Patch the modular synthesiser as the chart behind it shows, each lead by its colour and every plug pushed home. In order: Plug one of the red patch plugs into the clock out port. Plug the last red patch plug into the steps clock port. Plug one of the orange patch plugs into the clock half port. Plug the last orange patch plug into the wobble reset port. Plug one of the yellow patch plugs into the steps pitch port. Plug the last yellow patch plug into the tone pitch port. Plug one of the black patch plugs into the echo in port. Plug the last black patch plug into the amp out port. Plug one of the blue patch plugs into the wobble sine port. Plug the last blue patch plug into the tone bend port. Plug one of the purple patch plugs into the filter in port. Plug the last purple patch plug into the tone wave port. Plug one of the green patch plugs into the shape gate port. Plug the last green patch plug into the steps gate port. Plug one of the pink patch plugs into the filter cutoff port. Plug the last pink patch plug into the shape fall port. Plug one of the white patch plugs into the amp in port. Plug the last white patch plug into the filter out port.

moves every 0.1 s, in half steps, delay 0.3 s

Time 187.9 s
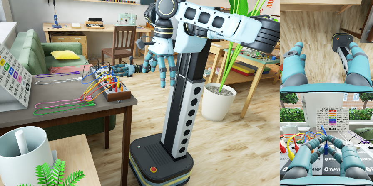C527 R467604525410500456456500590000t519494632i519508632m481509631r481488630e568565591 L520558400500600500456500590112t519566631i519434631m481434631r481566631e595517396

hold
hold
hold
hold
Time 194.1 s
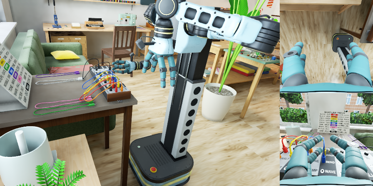C527 R467597529413498451451494587017t518483631i519517631m481517631r481483631e567561598 L521558400500600500456500590112t519566631i519434631m481434631r481566631e595517396

R388486559526496442500t500501500i500498500m500498500r500501500
R392490555530500438500e385522541
R396494553532504437500e361520538
R399496553535508439500i500501500e339508536
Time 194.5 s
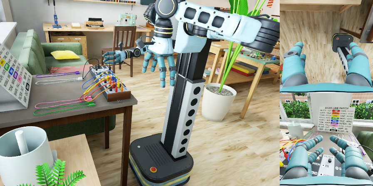C527 R450589538420515441440498580014t518485631i519515631m481515631r481485631e554560612 L520557401500600500456500590112t519566631i519434631m481434631r481566631e595517396

R401498550536510441500e321488531
R404502547539510441500
R405504546540508442500
R404510547542506443500
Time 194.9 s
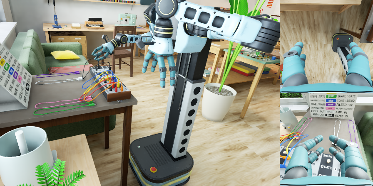C527 R433589546433552447441506580014t518484631i519515631m481515631r481485631e532562620 L520558400500600500456500590112t519566631i519434631m481434631r481566631e595517396

R403516554543506445500e333436465
R402526559543506445500e353472429
R402534556542506446500
R408554546539502449500
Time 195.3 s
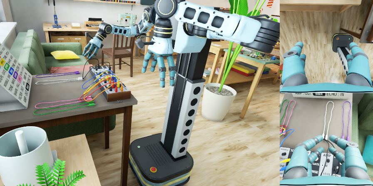C527 R417591554454581464446506584014t518484631i519515631m481515631r481485631e501555622 L520557401500600500456500590112t519566631i519434631m481434631r481566631e595517396

R419574534535500453500
R439578525526498467500
R457568517
R476544511507498496500
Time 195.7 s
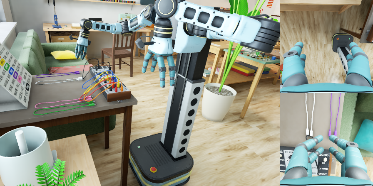C527 R401598564483598487451503587014t518484631i519515631m481515631r481485631e477552608 L520557401500600500456500590112t519566631i519434631m481434631r481566631e595517396

hold
R497508500
hold
hold
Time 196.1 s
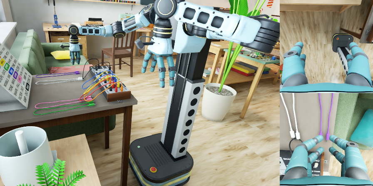C527 R392610569499600498451501587014t518484631i519515631m481515631r481485631e467552592 L520558400500600500456500590112t519566631i519434631m481434631r481566631e595517396

hold
hold
hold
hold
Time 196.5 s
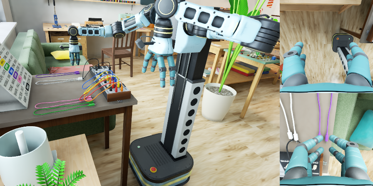C527 R391611569498600498450501587014t518484631i519515631m481515631r481485631e466552591 L520557401500600500456500590112t519566631i519434631m481434631r481566631e595517396

R501498499
hold
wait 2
R497520500500502500500t500499500i500502500m500502500r500498500
R492538500500506500500
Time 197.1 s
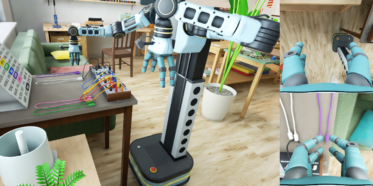C527 R391611568498600498450500587014t518484631i519515631m481515631r481485631e466552591 L520558400500600500456500590112t519566631i519434631m481434631r481566631e595517396

R487556499501508499500i500501500r500499500
R487558496501508499500
R491556497
R497550497501504501500
R500544500
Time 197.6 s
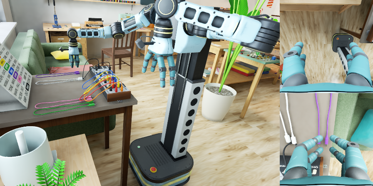C527 R390616568498600498452501588016t518484631i519517631m481516631r481483631e465552587 L520557401500600500456500590112t519566631i519434631m481434631r481566631e595517396

R503540503t500506500i500495500m500495500r500505500
R501530501
Rt500506500i500495500m500495500r500505500
R501520501t500506500i500495500m500495500r500505500
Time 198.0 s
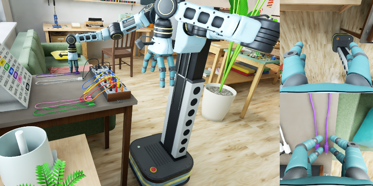C527 R389625568499600499455500589016t518484631i519516631m481517631r481483631e463552580 L520558400500600500456500590112t519566631i519434631m481434631r481566631e595517396

Rt500506500i500495500m500494500r500505500
R502522504t500505500i500495500r500505500
Rt500506500i500495500m500499500r500501500
Rt500507500i500494500r500499500
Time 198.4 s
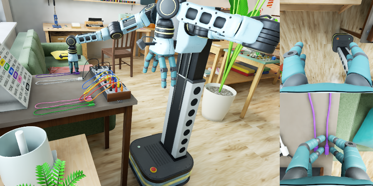C527 R389627568498600500455499589004t518491632i519511631m481516631r481486631e462551577 L521558400499600500456500590112t519566631i519434631m481434631r481566631e595517396

Rt500506499i500493499m500499499
Rt500507497i500490496m500491497r500508498
R500520506t500514492i500478489m500479491r500520491
R500510506t500522487i500468480m500471484r500530483
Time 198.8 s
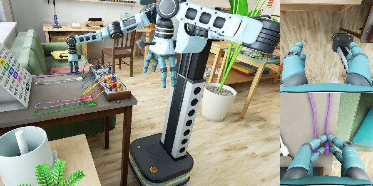C527 R389627567498600500455499589000t518495632i519509632m481516632r481488631e462551577 L521558400499600500456500590112t519566631i519434631m481434631r481566631e595517396

R502496504t500524486i500466478m500469482r500531481
R503476503
R503458503t500523486
R506456503
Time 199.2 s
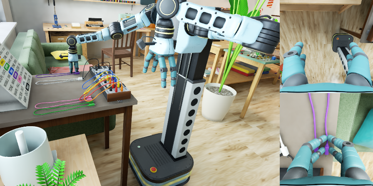C527 R389627568497600499455500589000t518495632i519508632m481512631r481490631e463552578 L521558400499600500456500590112t519566631i519434631m481434631r481566631e595517396

hold
hold
hold
R500500500
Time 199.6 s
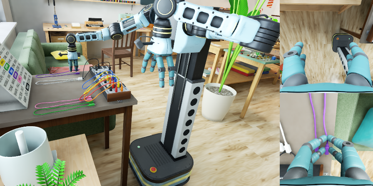C527 R388622568498600499455500589000t518495632i519508632m481512631r481491631e464553583 L520558401500600500456500590112t519566631i519434631m481434631r481566631e595517396

hold
hold
hold
R503476500
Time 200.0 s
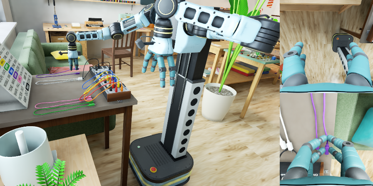C527 R389621568498600499455500589000t518495632i519508632m481512631r481491631e464552583 L520558400500600500456500590112t519566631i519434631m481434631r481566631e595517396

R506450500497500503500
R517420494488500513500
R536400490477498525500e557508615
R560392479466496537500
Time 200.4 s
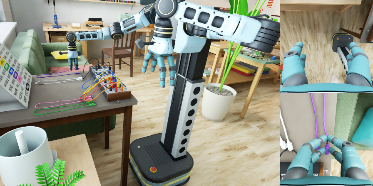C527 R389620568498600499455500589000t518495632i519508632m481512631r481491631e464552583 L520557401500600500456500590112t519566631i519434631m481434631r481566631e595517396

R578394472459494544500
R591410461454492547500
R597428454452490548500e622474619
R601446447454488550500e633496589
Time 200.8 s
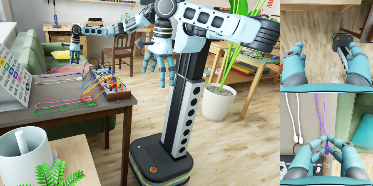C527 R392606566486598489454503589000t518495632i519508632m481512631r481491631e472554600 L520558400500600500456500590112t519566631i519434631m481434631r481566631e595517396

R606460445457488553500e651534553
R607472449461492557500
R607480455465496561500
R606486457468502563500
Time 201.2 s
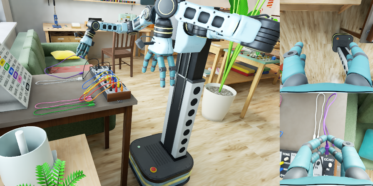C527 R407592558461585464448511585000t518495632i519508632m481512631r481491631e492551621 L520557401500600500456500590112t519566631i519434631m481434631r481566631e595517396

R607492455470506562500
R607498452471510560500
R606504451474512558500
R606514448475514556500
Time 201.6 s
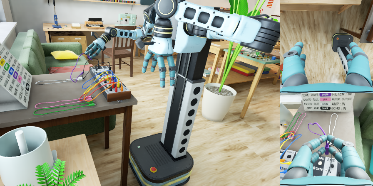C527 R424588549438559448441510580000t518495632i519508632m481512631r481491631e521561622 L520557401500600500456500590112t519566631i519434631m481434631r481566631e595517396

R601526450476516552500
R586552457478514545500
R565574468481510535500
R540584480487506523500
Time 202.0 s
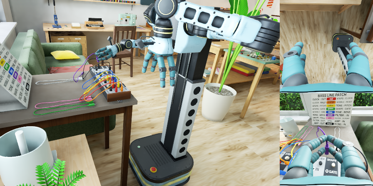C527 R441588541420526446444503583000t518496632i519508632m481512631r481491631e551565609 L520558400500600500456500590112t519566631i519434631m481434631r481566631e595517396

R519576491
R507550498
hold
hold
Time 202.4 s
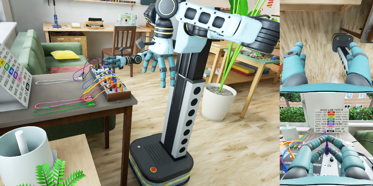C527 R453598535413502450450500587000t518497631i519507632m481512631r481491631e559566602 L520558400500600500456500590112t519566631i519434631m481434631r481566631e595517396

hold
R501500501
hold
hold
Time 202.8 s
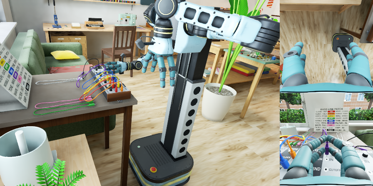C527 R454604534413499451451500587000t518497631i519507632m481512631r481491631e556568601 L520558400500600500456500590112t519566631i519434631m481434631r481566631e595517396

hold
R500500503
hold
hold
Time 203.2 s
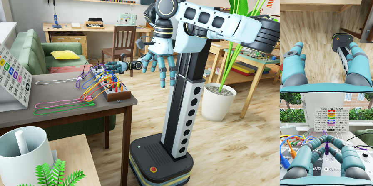C527 R454604534413500451451500587000t518497631i519507632m481512631r481491631e557568601 L520558400500600500456500590112t519566631i519434631m481434631r481566631e595517396

R500504503
R500508503500500506500
R501512501500500508500
R501514501500500508500
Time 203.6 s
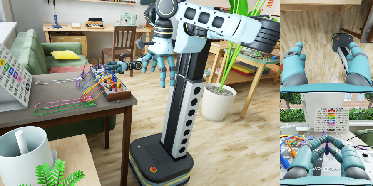C527 R454604534413500451451500587000t518497631i519507632m481512631r481491631e556568601 L520558400500600500456500590112t519566631i519434631m481434631r481566631e595517396

R500516500500500506500
R500516500
R501514501
R501514501
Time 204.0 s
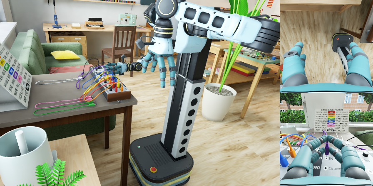C527 R454606534413497451451498587000t518497631i519507632m481512631r481491631e555569601 L520558400500600500456500590112t519566631i519434631m481434631r481566631e595517396

R501514501
R500514503
R500510503
hold
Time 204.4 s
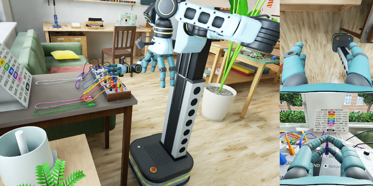C527 R454608534413496451451497587000t518497631i519507632m481512631r481491631e554570600 L520558400500600500456500590112t519566631i519434631m481434631r481566631e595517396

hold
R497504500501500499500
R493504499503500497500t500517491i500475485m500476488r500523487
Rt500513493i500480489m500481491r500518491
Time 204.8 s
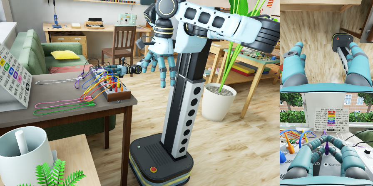C527 R454609534413495451451497587000t518497631i519507632m481512631r481491631e553571600 L520558400500600500456500590112t519566631i519434631m481434631r481566631e595517396

Rt500511495i500483492m500485494r500514494
Rt500509496i500486493m500488495r500512495
Rt500508496i500488494m500490496r500510496
Rt500507497i500490495m500491497r500509497
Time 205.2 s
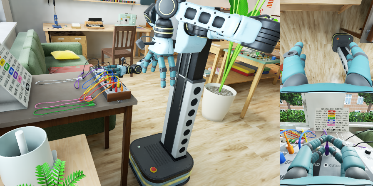C527 R454609534413496450451497587000t518497631i519507632m481512631r481490631e553571600 L521558400500600500456500590112t519566631i519434631m481434631r481566631e595517396

Rt500506497i500491496m500492497r500507497
R497504500t500509496i500486494m500488496r500512495
Rt500521487i500469480m500470483r500529482
Rt500532475i500455459m500456464r500544463
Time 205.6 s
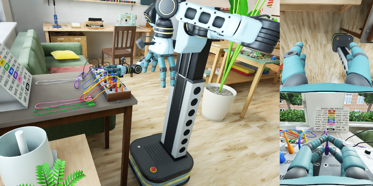C527 R454609534413497450451497587000t518496631i519508632m481513631r481490631e553571600 L521558400500600500456500590112t519566631i519434631m481434631r481566631e595517396

R497506500t500536468i500451447m500451452r500548451
R497508500i500451446
R497512500t501534470r500547451
R496518502
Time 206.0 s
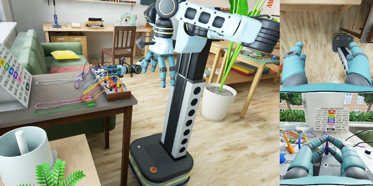C527 R454609534413497451451497587000t518498630i519507632m481512631r481491631e553571600 L521557400500600500456500590112t519566631i519434631m481434631r481566631e595517396

R496524502
R496528502
R496524502t500534471
hold
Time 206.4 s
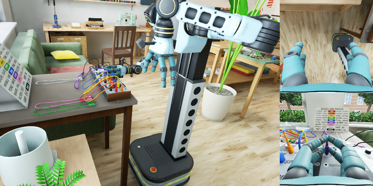C527 R454610534413496451451497587000t519499630i519507632m481511631r481491631e553571599 L521557400499600500456500590112t519566631i519434631m481434631r481566631e595517396

Rm500452452
hold
hold
hold
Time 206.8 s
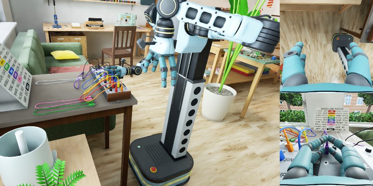C527 R454611534413495451451497587000t519499630i519507632m481511631r481491631e552572599 L521557401499600500456500590112t519566631i519434631m481434631r481566631e595517396

R497514500500500497500t500532473i500452450m500453456r500546455
R499510501500500500500t500519486i500465472m500465475r500534475
R500508503t500497498i500492494m500490495r500508495
R500504503t500485501i500509499m500504500r500493500
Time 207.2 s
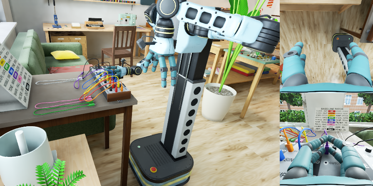C527 R454611534413495451451497587000t519499630i519507632m481511631r481491631e552572599 L521557401499600500456500590112t519566631i519434631m481434631r481566631e595517396

R503502503i500511500m500505500r500492500
R504496504i500511501m500505501r500493501
R512476508t500496501i500505501r500494501
R516452512m500501500
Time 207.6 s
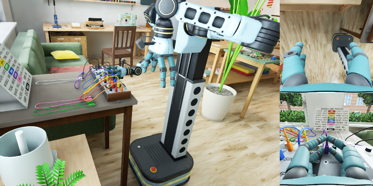C527 R454612534413495451451497587003t519490630i519509630m481514631r481488630e552572599 L520558400500600500456500590112t519566631i519434631m481434631r481566631e595517396

R510416515500506500500r500499500e550464502
R494394519501512499500r500502500e560464485
R461396530507518487500
R431416542516520474500
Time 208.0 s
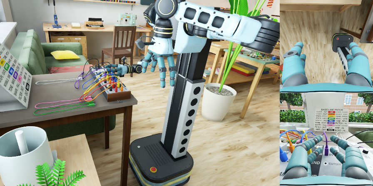C527 R456607535413496451451497587017t519483631i519517631m481517631r481481631e554570601 L520558400500600500456500590112t519566631i519434631m481434631r481566631e595517396

R413444550524516459500
R408468551532508451500
R415484547536492446500
R422492545536478446500
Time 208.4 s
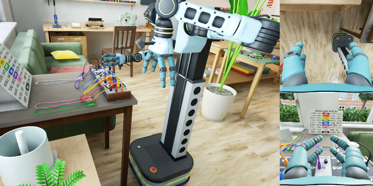C527 R449591540409507459459496591017t519483631i519517631m481517631r481483631e564565596 L520558400500600500456500590112t519566631i519434631m481434631r481566631e595517396

R429496541539466449500
R432498541539458452500
R436500536541454456500
R439500533541450456500
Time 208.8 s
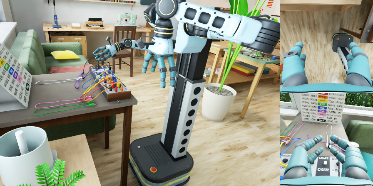C527 R434589547419541459451491587017t519483631i519517631m481517631r481483631e555574592 L520558400500600500456500590112t519566631i519434631m481434631r481566631e595517396

R440502529544448459500
R443506529545446460500
R444512528545446463500
R446518529547446464500
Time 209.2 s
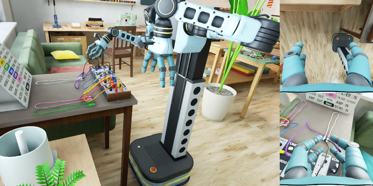C527 R424590552445569453427488568017t519483631i519517631m481517631r481483631e524573610 L520557401500600500456500590112t519566631i519434631m481434631r481566631e595517396

R446526532550446467500
R447538533554448471500
R452556529556450475500
R458572521556456481500
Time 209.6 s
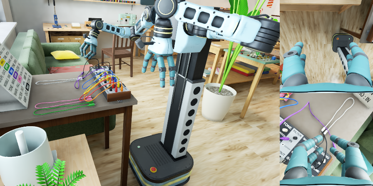C527 R415593556477589462408492538017t519483631i519517631m481517631r481483631e496560616 L520557401500600500456500590112t519566631i519434631m481434631r481566631e595517396

R467574515543468489500
R474566514527482495500
R485544510513494501500
hold
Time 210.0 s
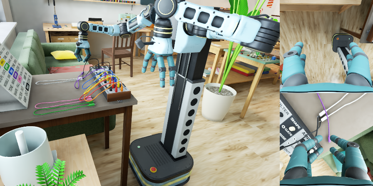C527 R407604562499599488400500509017t519483631i519517631m481517631r481483631e477554606 L520558401500600500456500590112t519566631i519434631m481434631r481566631e595517396

hold
hold
hold
hold
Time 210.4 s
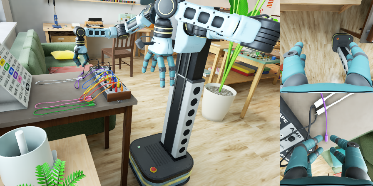C527 R405611564500600497400500504017t519483631i519517631m481517631r481483631e473555600 L520557401500600500456500590112t519566631i519434631m481434631r481566631e595517396

hold
R501498499
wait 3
R503520497
R503540491
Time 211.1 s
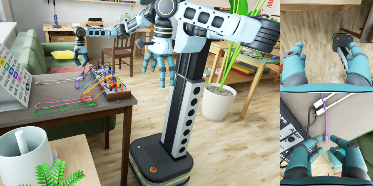C527 R405611564500600497400500505017t519483631i519517631m481517631r481483631e473555600 L520558401500600500456500590112t519566631i519434631m481434631r481566631e595517396

R505556488501500499500
R502560489
R503556491
R503552494
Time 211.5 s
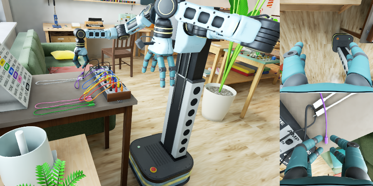C527 R405615563500600497400500505017t519483631i519517631m481517631r481483631e473556599 L520558401500600500456500590112t519566631i519434631m481434631r481566631e595517396

R503546500
R503542500t500505500i500495500m500496500r500505500
R501530501
Rt500505500i500495500m500496500r500505500
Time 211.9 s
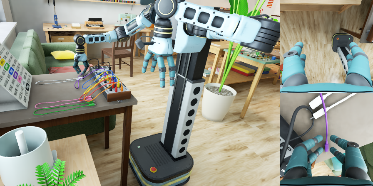C527 R405624561501600498400501505017t519483631i519517631m481517631r481483631e473559595 L520558400500600500456500590112t519566631i519434631m481434631r481566631e595517396

R501520501t500505500i500495500m500496500r500505500
R499520501t500505500i500495500
Rt500505500i500495500m500496500
Rt500505500i500494500m500495500r500505500
